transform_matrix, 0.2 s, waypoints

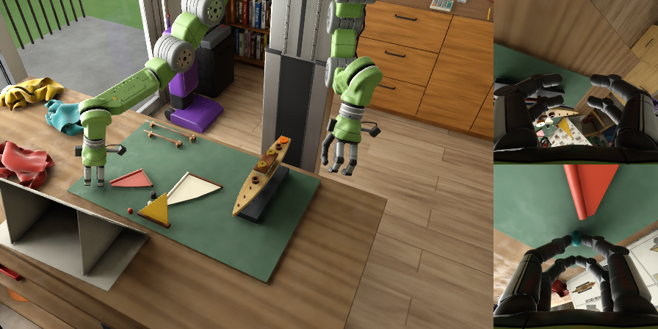R 682 -378 34, 19 -18 -97, 70 71 0, 9, tips 18 -11 147, 18 14 147, -18 5 144, -18 -6 144. L 461 310 200, 43 0 -90, 78 50 37, 37, tips 19 27 131, 18 -26 131, -18 -26 131, -18 26 131. Base. Camera 1239 441 935, -65 -32 -69, -46 89 1
right matrix: -0.687 0.702 0.188 0.682 0.678 0.712 -0.181 -0.378 -0.261 0.003 -0.965 0.034; gripper: 0.009; thumb: 0.018 -0.011 0.147; index: 0.018 0.014 0.147; middle: -0.018 0.005 0.144; ring: -0.018 -0.006 0.144
left matrix: -0.451 0.782 0.430 0.461 0.866 0.500 -0.001 0.310 -0.216 0.372 -0.903 0.200; gripper: 0.037; thumb: 0.019 0.027 0.131; index: 0.018 -0.026 0.131; middle: -0.018 -0.026 0.131; ring: -0.018 0.026 0.131
base: 0.000 0.000 0.000

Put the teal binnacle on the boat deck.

right matrix: -0.687 0.702 0.188 0.682 0.678 0.712 -0.181 -0.378 -0.261 0.003 -0.965 0.035; gripper: 0.000; thumb: 0.018 0.002 0.141; index: 0.018 -0.007 0.138; middle: -0.018 -0.006 0.138; ring: -0.018 0.004 0.139
left middle: -0.018 -0.025 0.130
